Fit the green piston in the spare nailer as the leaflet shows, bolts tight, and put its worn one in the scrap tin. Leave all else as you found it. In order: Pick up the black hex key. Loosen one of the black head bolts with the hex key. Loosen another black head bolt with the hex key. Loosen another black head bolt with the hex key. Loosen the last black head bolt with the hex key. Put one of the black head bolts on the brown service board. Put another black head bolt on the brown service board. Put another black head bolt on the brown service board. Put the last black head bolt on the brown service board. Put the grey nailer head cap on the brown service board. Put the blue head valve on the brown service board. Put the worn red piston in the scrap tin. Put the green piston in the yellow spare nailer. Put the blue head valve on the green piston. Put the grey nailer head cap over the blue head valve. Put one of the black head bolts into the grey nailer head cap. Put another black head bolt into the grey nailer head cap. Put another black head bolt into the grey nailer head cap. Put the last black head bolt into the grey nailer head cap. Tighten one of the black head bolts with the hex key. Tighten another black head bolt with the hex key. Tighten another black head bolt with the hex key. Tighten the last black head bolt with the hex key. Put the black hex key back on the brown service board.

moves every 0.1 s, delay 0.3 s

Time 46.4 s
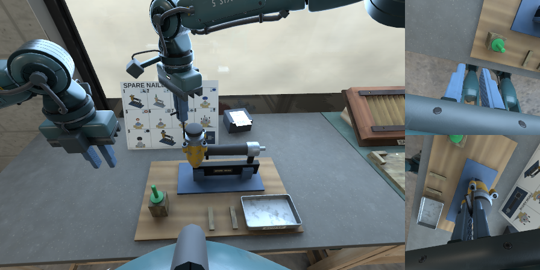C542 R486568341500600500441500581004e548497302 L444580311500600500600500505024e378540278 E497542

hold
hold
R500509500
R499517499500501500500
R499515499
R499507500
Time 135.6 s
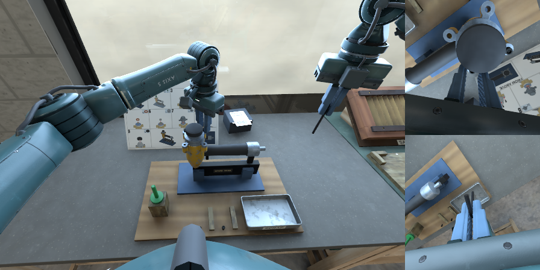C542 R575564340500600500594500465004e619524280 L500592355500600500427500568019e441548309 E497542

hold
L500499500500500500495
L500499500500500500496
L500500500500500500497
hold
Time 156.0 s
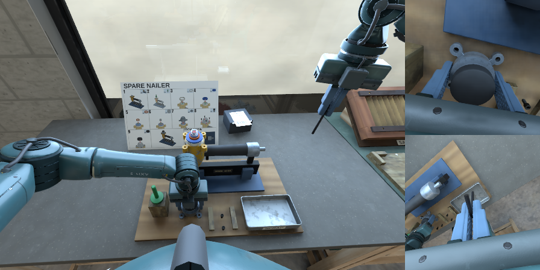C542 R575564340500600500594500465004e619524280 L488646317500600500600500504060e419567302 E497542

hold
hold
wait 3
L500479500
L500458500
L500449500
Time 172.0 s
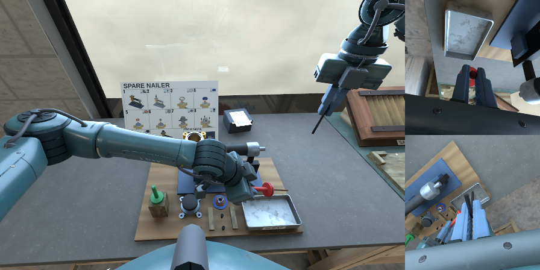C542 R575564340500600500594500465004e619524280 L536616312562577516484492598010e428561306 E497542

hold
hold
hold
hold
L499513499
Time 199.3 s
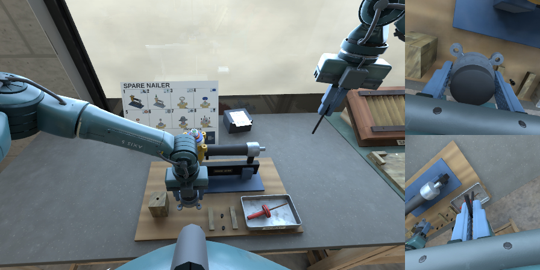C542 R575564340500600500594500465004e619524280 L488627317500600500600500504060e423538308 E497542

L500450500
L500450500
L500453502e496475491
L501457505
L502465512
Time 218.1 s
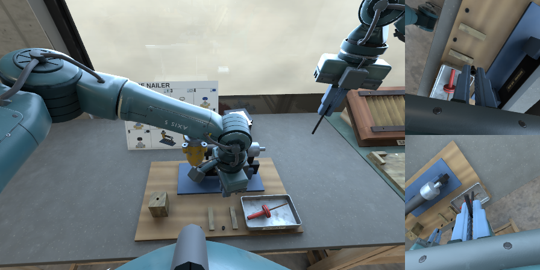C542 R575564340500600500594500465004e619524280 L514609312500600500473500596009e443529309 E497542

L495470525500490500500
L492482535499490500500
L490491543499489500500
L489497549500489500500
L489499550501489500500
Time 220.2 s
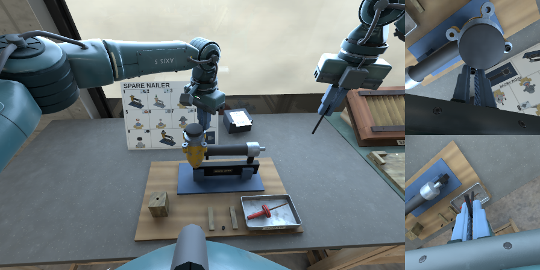C542 R575564340500600500594500465004e619524280 L500590355500600500427500568009e441526308 E497542

L500504500
hold
hold
L500500500500500500510
hold
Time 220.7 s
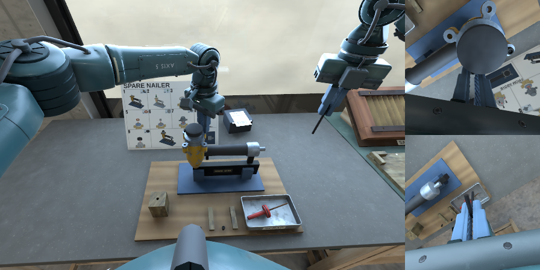C542 R575564340500600500594500465004e619524280 L500593355500600500427500568009e441527309 E497542

hold
hold
L502498500500501500500
L509489501500509500500
L516483498501519500500
L519493486501530500500
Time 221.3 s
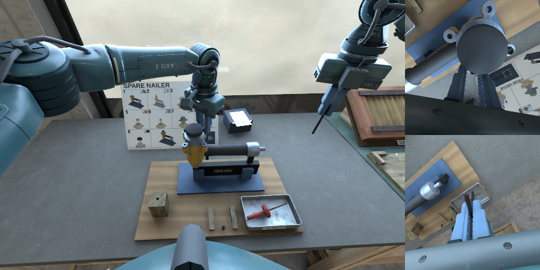C542 R575564340500600500594500465004e619524280 L500593355500600500427500568019e441527309 E497542

L519507472500538501500
L520516461500541501500e499500500
L520520455500542500500
L517522454500542500500
L513525456500541500500
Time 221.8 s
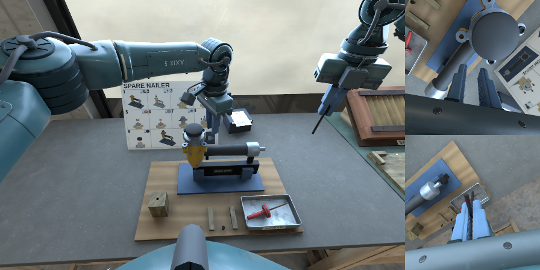C542 R575564340500600500594500465004e619524280 L509591347500600500468500595019e445526308 E497542

L508530457500542500500
L504533458500541500500
L500535458500541500500
L498536459500542500500
L498535462500542500500
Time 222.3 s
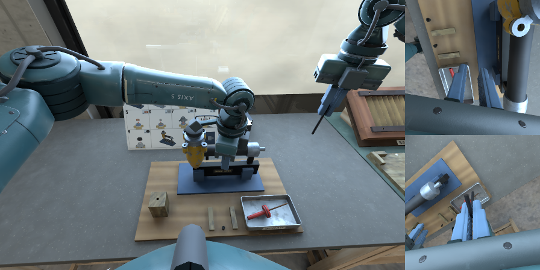C542 R575564340500600500594500465004e619524280 L515603325500600501538500592019e444530309 E497542

L499536466500541501500e509514500
L499543474500541501500
L499545483500537500500
L499534491499522500500
L499519497
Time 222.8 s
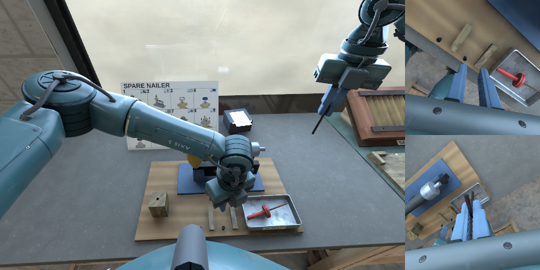C542 R575563340500600500594500465004e619524280 L515624302500600501595500531019e447540310 E497542

L500507500500501500500
hold
hold
L500507501
L500513501
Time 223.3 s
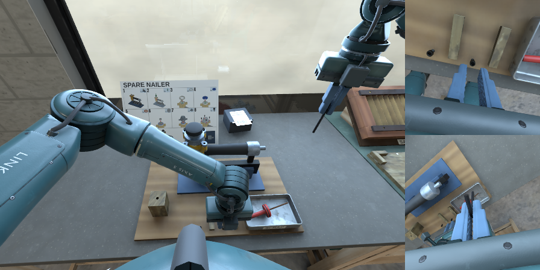C542 R575563340500600500594500465004e618524280 L515636299500600500600500504019e449546309 E497542

L500516500
L500515500
L500509501
L500503500
hold
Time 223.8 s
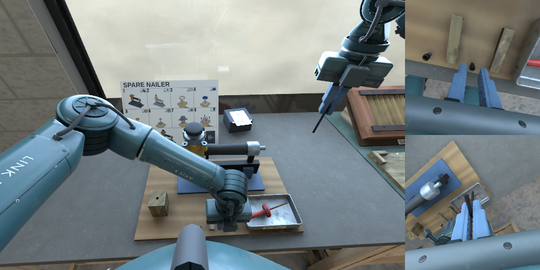C542 R575563340500600500594500465004e618524280 L515641299500600500600500504019e450550309 E497542

L500500500500500500493
hold
L500500500500499500494
L500500500500499500496
L500500500500500500497
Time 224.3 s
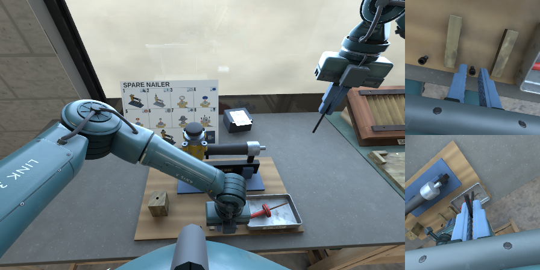C542 R575563340500600500594500465004e618524280 L515643299500600500600500504015e450551309 E497542

hold
L500500500500500500497
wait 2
L500484501500497500500
L500468503500493500500
L500463513500490500500
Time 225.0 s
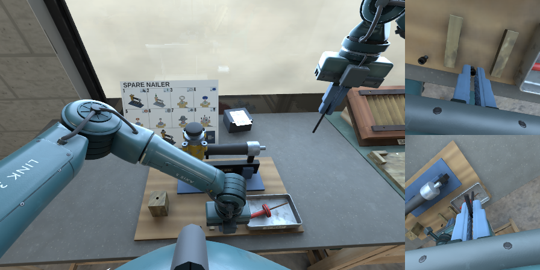C542 R575563340500600500594500465004e618524280 L515643299500600500600500505008e450551309 E497542

L500465524500488500500
L500467533500486500500
L500468537500486500500
L499469537500486500500
L498468536500486500500
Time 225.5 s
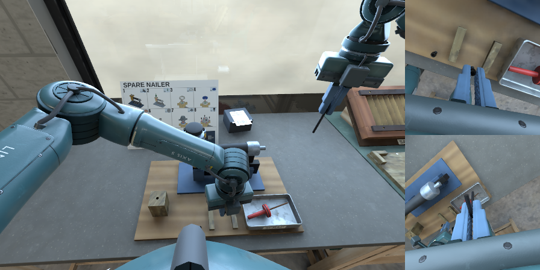C542 R575563340500600500594500465004e619524280 L515625309500600500597500524008e445541310 E497542

L495465532500486500500
L492462527500486500500
L488459522500486500500
L485458519500487500500
L484460517500487500500
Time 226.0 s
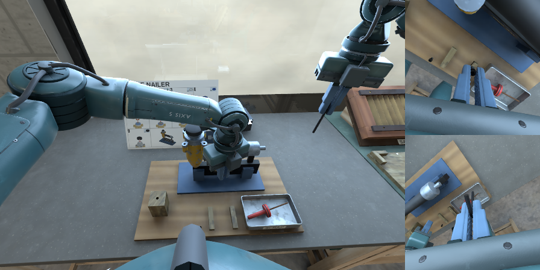C542 R575563340500600500594500465004e618524280 L513609325500600500589500546008e443535309 E497542

L484464515500486500500
L482475517500486500500e489485496
L481488519500488500500
L486500513500493500500
L494507505
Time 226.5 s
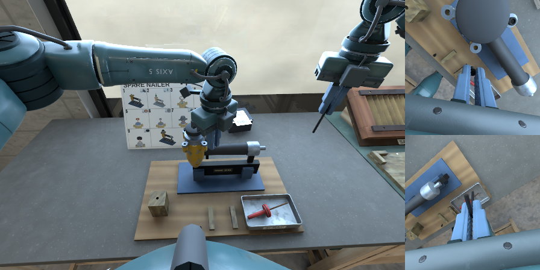C542 R575563340500600500594500465004e618524280 L504587337500600500572500569008e435523307 E497542

L499506501
hold
hold
hold
L500501500
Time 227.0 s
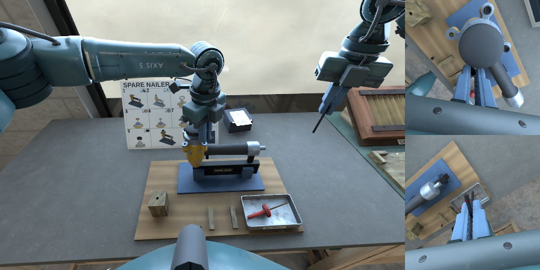C542 R575563340500600500594500465004e618524280 L500588340500600500568500574008e433523307 E497542

L500502500
L500504500
L500505500
L500506500
L500506500
L499506500
L499504500
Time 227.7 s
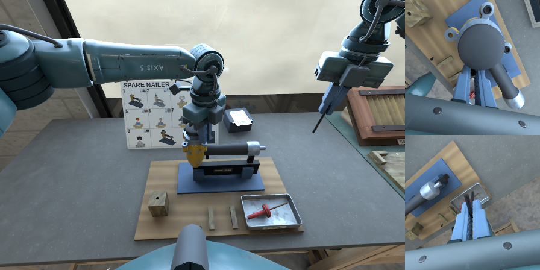C542 R575563340500600500594500465004e618524280 L500590340500600500568500573008e433524307 E497542

hold
hold
L500501500500500500511
hold
hold
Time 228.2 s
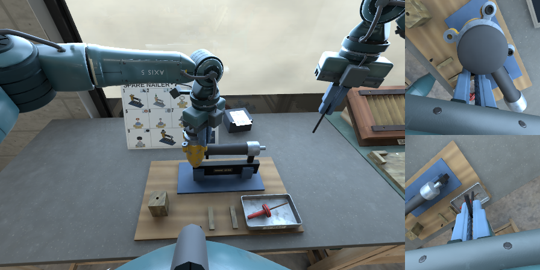C542 R575563340500600500594500465004e618524280 L500592340500600500568500573008e433525308 E497542

hold
L502496498500501500500
L507488492500504500500
L509486484500507500500
L506501476500512500500
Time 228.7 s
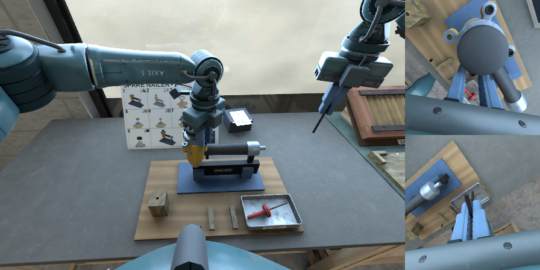C542 R575563340500600500594500465004e619524280 L500592340500600500568500573019e433525308 E497542

L500519471500515500500
L496531468500516500500
L494535466500516500500
L493536465500516500500
L494536465500516500500e495512501
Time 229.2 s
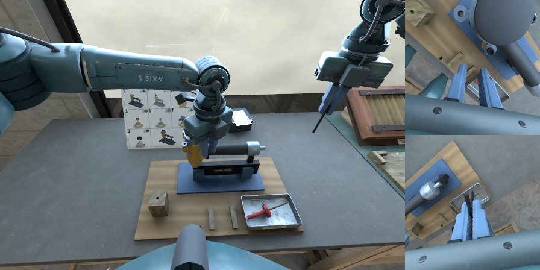C542 R575563340500600500594500465004e619524280 L502594329500600500581500559019e432524307 E497542

L494536465500516500500
L494535466500517500500
L494534470500517500500
L495535474500516501500
L496541481500515501500
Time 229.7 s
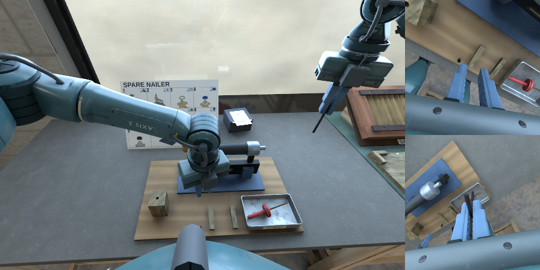C542 R575563340500600500594500465004e618524280 L499613309500600500595500531019e428531308 E497542

L498541488500513500500
L499530495
L500516499500502500500
L500506500
hold
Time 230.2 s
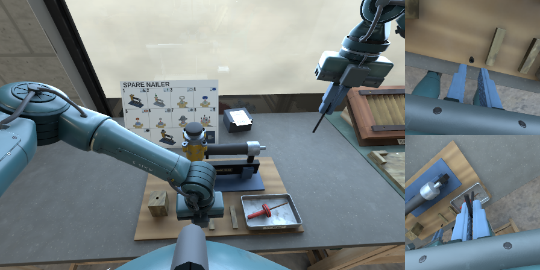C542 R575563340500600500594500465004e618524280 L497633298500600500600500504019e431542309 E497542

L500500500
hold
L500502500
L499508500
L499514501
L500516501499500500500
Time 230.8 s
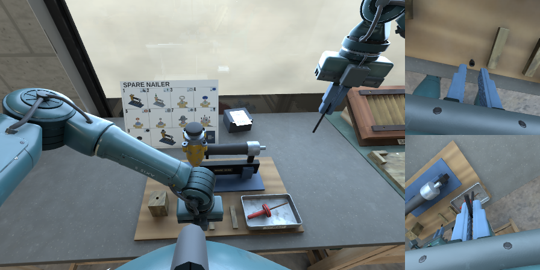C542 R575563340500600500594500465004e618524280 L497636298500600500600500504019e431545309 E497542

L500514501
L499508500
hold
hold
L500499500500500500493
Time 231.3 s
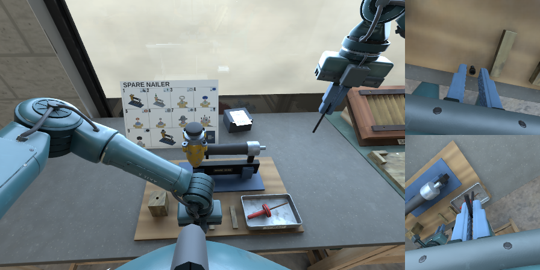C542 R575563340500600500594500465004e618524280 L497643299500600500600500504019e432550309 E497542

hold
L500500500500500500494
L500500500500500500496
L500500500500500500497
hold
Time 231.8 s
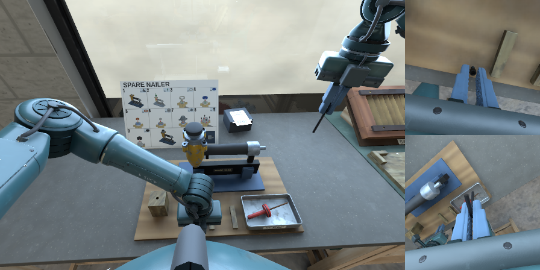C542 R575563340500600500594500465004e618524280 L496643299500600500600500504009e432550309 E497542

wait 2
L500482501500504500500
L499463503501508500500e495472501
Re500496500 L496455511501512500500e489465500
L492456519500514500500e483468497
L489456525499515500500e482471495
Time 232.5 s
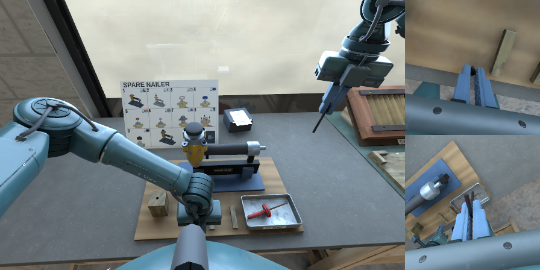C542 R575563340500600500594500465004e619523280 L496638299500600500600500500009e431544309 E497542

L489456528500516500500
L488457530500516500500
L487458531500516500500
L487458533500516500500
L487459533500516501500
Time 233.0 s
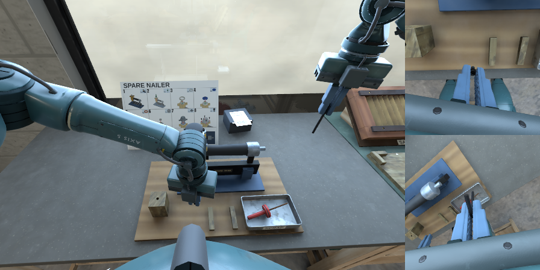C542 R575564340500600500594500465004e619524280 L492617309500600500597500476009e423532307 E497542

L488460532500516501500
L489463532500516500500
L495475532501516500500
L502487531501515500500
L505499520500510500500
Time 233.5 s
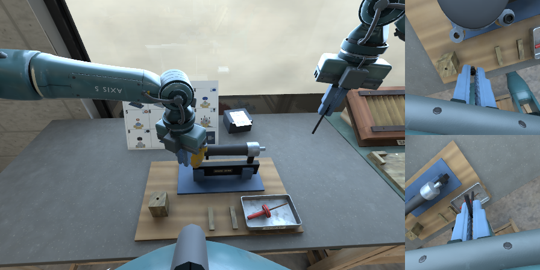C542 R575564340500600500594500465004e619524280 L485594327500600500586500449009e416523303 E497542

L503507508
L501507501
hold
hold
hold
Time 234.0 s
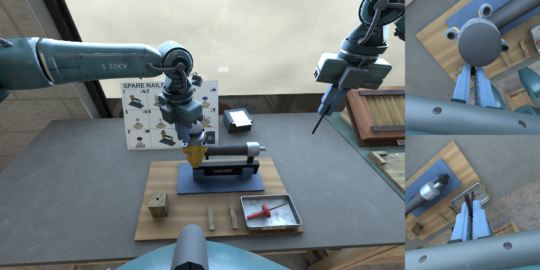C542 R575564340500600500594500465004e619524280 L485589339500600499573499432009e419524305 E497542

L499501501
L499503501
L500505501
L500505500
L500506500
L500506500
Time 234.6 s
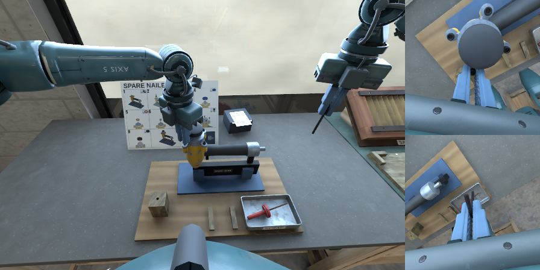C542 R575564340500600500594500465004e619524280 L485590340500600500574500432009e419524305 E497542

L500505500
hold
L500501501500500500497
hold
hold
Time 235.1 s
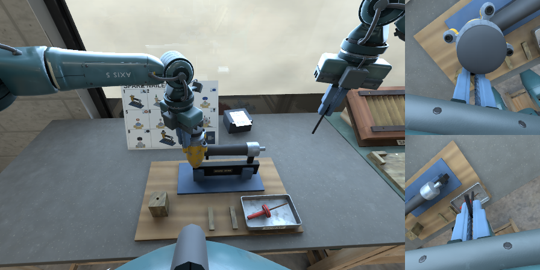C542 R575564340500600500594500465004e619524280 L485593339500600500574500432008e419526305 E497542

hold
hold
L500500500
hold
hold
hold
L500500500500500500511
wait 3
R497500501 L499498500
R478500505500498500500 L493486497
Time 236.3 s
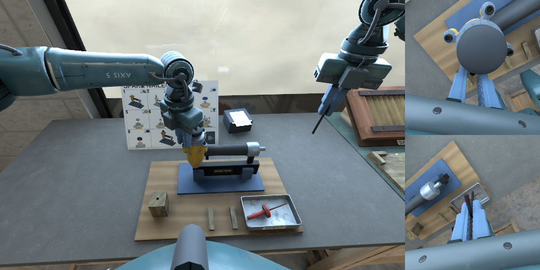C542 R575564340500600500594500465004e619524280 L485593339500600500574500432019e419526305 E497542

R457500510500495500500 L484474493500499500500
R445499513500494499500 L471475484500492500500
R445499514500494500500 L462484476500483500500
R445500513500493500500e464490529 L458492471500477500500
R447500513500494501500e462489526 L457496468500474500500
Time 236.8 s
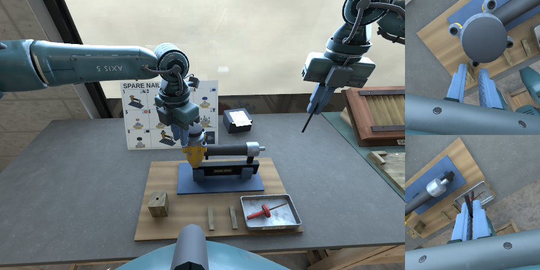C542 R566564342500600500595500468004e614522286 L482587338500600500574500433019e415523303 E497542

R447500513500494501500e460493525 L456498467499472500500
R446500513501494500500 L457499468499472500500
R446500513501493500500 L461499472499474500500
R447500513500494500500 L467500476499479500500e474501469
R449502512500494501500 L477500483499485501500
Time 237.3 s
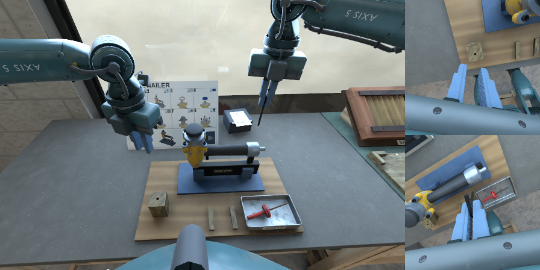C542 R534564350500600499598500481004e589517304 L458582321500600500596500473019e388520285 E497542

R453504509501495501500 L486499489500491501500
R464506506 L493499495500495500500
R475508502 L497500498
R485506500500500500500
R491504500
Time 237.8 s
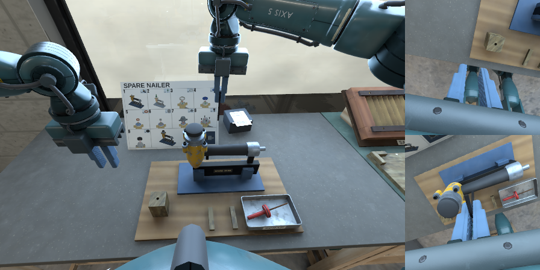C542 R509564356500600500600500491004e568518311 L445581311500600500600500502019e380520274 E497542

R495502500
R498501500
hold
hold
hold
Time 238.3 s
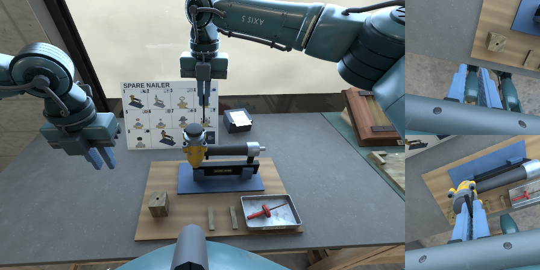C542 R500567356500600500600500491004e560519312 L444581311500600500600500504019e379520273 E497542

hold
R500505500500497500500
R500511499500495500500
R500513499500494500500
R500512500500494500500
R500508500
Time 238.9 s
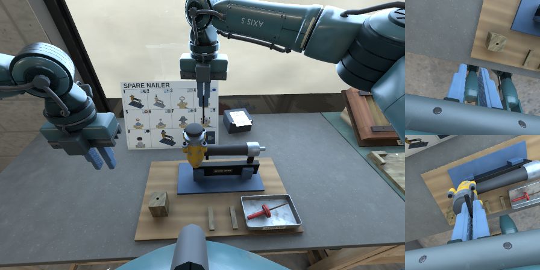C542 R500569356500600500600500495004e561521313 L444581311500600500600500504019e379520274 E497542

R500505500
R500504500
R499506500
R500504500
hold
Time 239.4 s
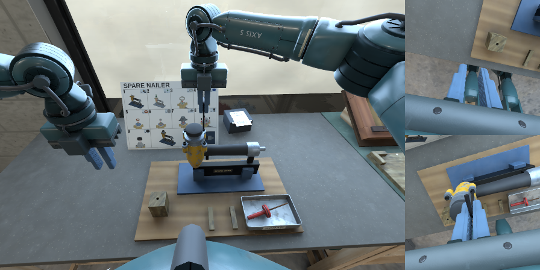C542 R500573356500600500600500500004e561522313 L444581311500600500600500504019e379520274 E497542

hold
R501502500500522500500e500495499
R500502500500544499500
R501502499500553499500
R501502499500554500500
R501502500499554500500
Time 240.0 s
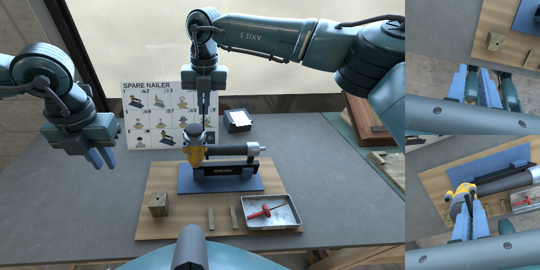C542 R500574356500600500598500479004e561521313 L444581311500600500600500504019e379520274 E497542

R501502499499554500500
R500502499499554499500
R500502499499554499500
R500502498500554499500e499492498
R500502499500554499500
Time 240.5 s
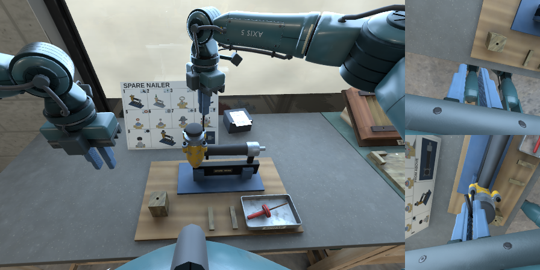C542 R500574356500600500545500411004e562520312 L444581311500600500600500504019e379520274 E497542

R500502499499554500500
R500502499499554500500
R499502499500554499500
R499502499499554499500e495491497
R499502500499553499500
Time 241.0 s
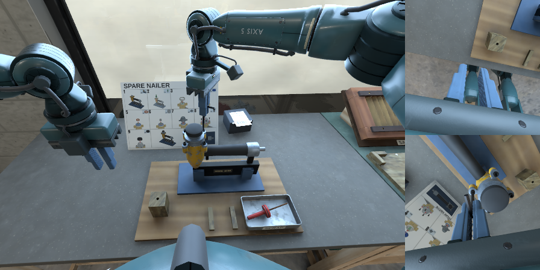C542 R500575356500600500449500414004e561517312 L444581311500600500600500504019e379520274 E497542

R500502500499553500500
R499502499500554499500
R499502499500554499500
R499502500499554499500
R500502500499554500500
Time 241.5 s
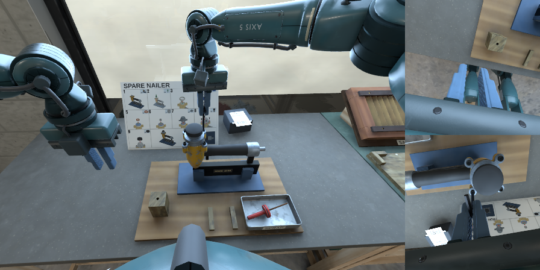C542 R500575356500600500400500506004e559512310 L444581311500600500600500504019e379520274 E497542

R499502500500554499500e493491496
R499502500500553499500
R499502501499554499500
R500502501499550500500
R500498500500532500500
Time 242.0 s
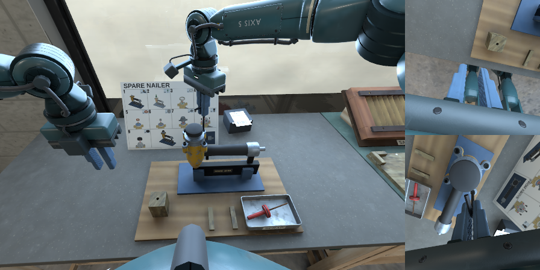C542 R500575356500600501442500582004e557508308 L444581311500600500600500504019e379520274 E497542

R500494500500508500500
R500494499500479500500
R500497499500457500500e503503502
R500499499500448500500
R501499500500446501500
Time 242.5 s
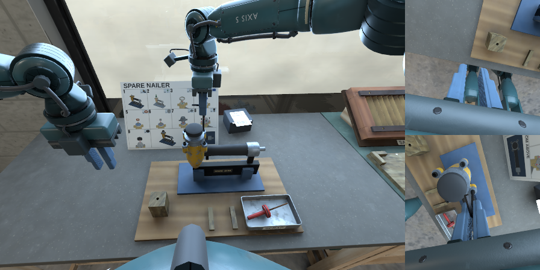C542 R500573356500600500500500600004e555505307 L444581311500600500600500504019e379520273 E497542

R502500500500446501500
R501500500500446501500
R500500500500445500500
R500500499501446500500
R501500499501446501500
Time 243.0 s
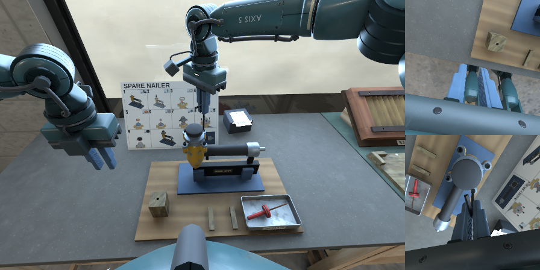C542 R500573355500600500418500557004e558510309 L444582311500600500600500504019e379520274 E497542

R501500500500445501500e503506502
R501500501500445500500
R500500501500446500500
R501500501500446501500
R501500501500445501500
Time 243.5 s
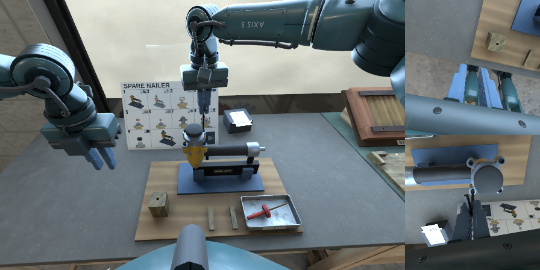C542 R500573355500600500405500469004e560513310 L444581311500600500600500504019e379520274 E497542

R500500501500445500500
R500500501500445500500e500504501
R500500501500446501500
R500500500501446501500
R499501500501446500500
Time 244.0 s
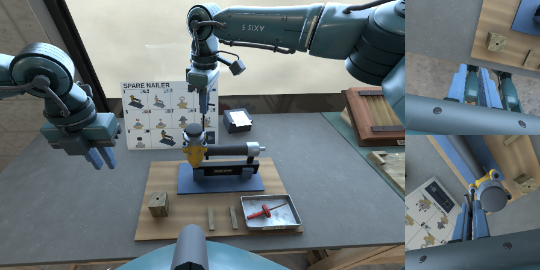C542 R500573356500600500487500401004e561517312 L444581311500600500600500504019e379520274 E497542

R499500501500445500500
R499500501500445500500
R499500501500446500500
R499500500500446500500e499502500
R500500500500445501500
